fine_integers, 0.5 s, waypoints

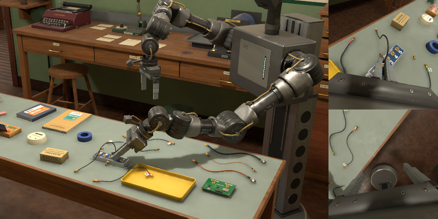R 576 -123 152, 0 0 -100, 0 -100 0, 110. L 832 143 39, 69 -25 -68, -34 -94 0, 7. Camera 1331 1506 849, -41 -82 -40, -90 45 2
57622,-12335,15180,-31414,4,12,11000,83165,14278,3875,27132,-4779,11891,730

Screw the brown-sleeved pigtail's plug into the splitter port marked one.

57625,-12300,15191,-31420,6,5,11000,83183,14044,3782,29654,5995,12915,28
